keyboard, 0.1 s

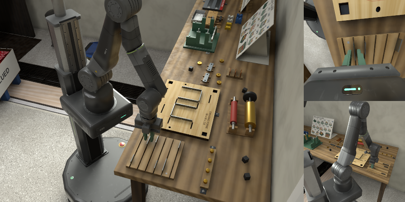R -12 1017 862, 0 100 0, 95 0 -30, 17. Base. Camera 1039, 0 68 73, 100 0 0

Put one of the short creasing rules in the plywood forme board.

> f1
